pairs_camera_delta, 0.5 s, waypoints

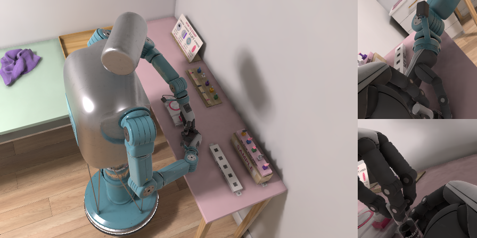R 40 67 1694, -52 -44 73, 85 -38 37, 20, tips 16 28 124, 24 62 126, 7 63 125. L 38 36 1661, -4 63 77, -59 -64 49, 6, tips 14 -37 124, 25 -58 125, 6 -57 124. Base. Camera 2213, 9 -59 -80

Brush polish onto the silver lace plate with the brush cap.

R: position x=+0 y=+1 z=+1 rotation rx=-0.2 ry=-0.1 rz=+0.1 grip=-15 thumb thumb_x=+3 thumb_y=+19 thumb_z=-6 index index_x=-2 index_y=-11 index_z=-4 middle middle_x=+0 middle_y=-8 middle_z=-4 | L: position x=+0 y=+2 z=+0 rotation rx=+4.8 ry=-33.2 rz=-45.8 grip=-6 thumb thumb_x=+4 thumb_y=-15 thumb_z=-5 index index_x=-2 index_y=+9 index_z=-3 middle middle_x=+0 middle_y=+7 middle_z=-3 | base forward=+0 left=+0 turn_left=+0.0
